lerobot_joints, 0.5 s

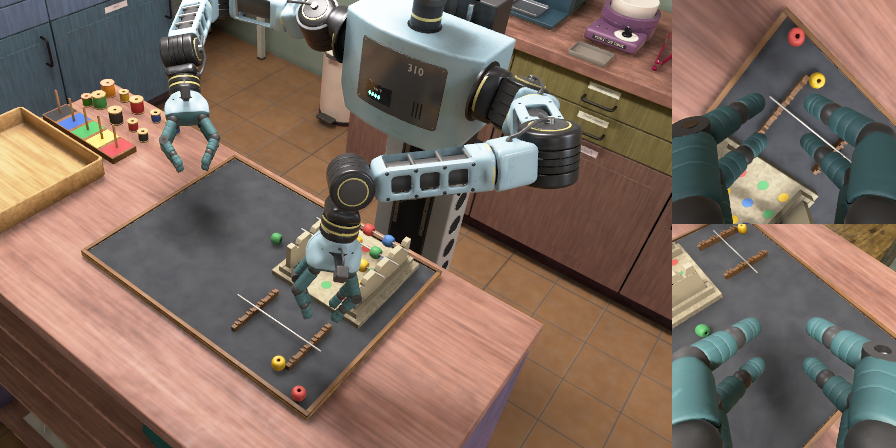R joints 58 86 -57 124 -76 42 -109, 488 -213 160, 50 61 -62, 77 -64 0, 33, tips 19 -25 131, 19 24 131, -19 24 131, -19 -24 131. L joints 113 35 -113 86 -84 74 -1, 586 181 133, 26 5 -96, 63 -76 13, 29, tips 19 23 131, 19 -22 131, -19 -22 131, -19 22 131. Torso joints 686. Base. Camera 1174 576 949, -62 -41 -67, -61 79 8
{"right_j1.pos": 58.4, "right_j2.pos": 85.9, "right_j3.pos": -57.0, "right_j4.pos": 124.0, "right_j5.pos": -76.1, "right_j6.pos": 42.0, "right_j7.pos": -108.8, "right_grip.pos": 29, "right_thumb_x.pos": 18.6, "right_thumb_y.pos": -24.6, "right_thumb_z.pos": 131.3, "right_index_x.pos": 18.6, "right_index_y.pos": 24.4, "right_index_z.pos": 130.8, "right_middle_x.pos": -18.6, "right_middle_y.pos": 23.7, "right_middle_z.pos": 130.7, "right_ring_x.pos": -18.6, "right_ring_y.pos": -24.4, "right_ring_z.pos": 131.2, "left_j1.pos": 112.7, "left_j2.pos": 34.6, "left_j3.pos": -112.6, "left_j4.pos": 85.5, "left_j5.pos": -84.1, "left_j6.pos": 74.3, "left_j7.pos": -0.6, "left_grip.pos": 26, "left_thumb_x.pos": 18.5, "left_thumb_y.pos": 22.8, "left_thumb_z.pos": 130.9, "left_index_x.pos": 18.6, "left_index_y.pos": -22.2, "left_index_z.pos": 131.4, "left_middle_x.pos": -18.6, "left_middle_y.pos": -22.1, "left_middle_z.pos": 131.0, "left_ring_x.pos": -18.6, "left_ring_y.pos": 22.2, "left_ring_z.pos": 131.1, "t1.pos": 685.9, "forward.pos": 0.0, "left.pos": 0.0, "turn_left.pos": 0.0}

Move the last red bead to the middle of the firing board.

{"right_j1.pos": 58.4, "right_j2.pos": 85.9, "right_j3.pos": -56.9, "right_j4.pos": 124.0, "right_j5.pos": -76.1, "right_j6.pos": 42.0, "right_j7.pos": -108.8, "right_grip.pos": 29, "right_thumb_x.pos": 18.6, "right_thumb_y.pos": -24.7, "right_thumb_z.pos": 131.2, "right_index_x.pos": 18.6, "right_index_y.pos": 24.5, "right_index_z.pos": 130.7, "right_middle_x.pos": -18.6, "right_middle_y.pos": 24.0, "right_middle_z.pos": 130.8, "right_ring_x.pos": -18.6, "right_ring_y.pos": -24.1, "right_ring_z.pos": 130.9, "left_j1.pos": 111.3, "left_j2.pos": 36.6, "left_j3.pos": -118.0, "left_j4.pos": 87.5, "left_j5.pos": -106.2, "left_j6.pos": 55.1, "left_j7.pos": -19.1, "left_grip.pos": 26, "left_thumb_x.pos": 18.5, "left_thumb_y.pos": 22.8, "left_thumb_z.pos": 130.9, "left_index_x.pos": 18.6, "left_index_y.pos": -22.7, "left_index_z.pos": 131.4, "left_middle_x.pos": -18.6, "left_middle_y.pos": -22.2, "left_middle_z.pos": 130.9, "left_ring_x.pos": -18.6, "left_ring_y.pos": 21.9, "left_ring_z.pos": 131.2, "t1.pos": 685.6, "forward.pos": 0.0, "left.pos": 0.0, "turn_left.pos": 0.0}
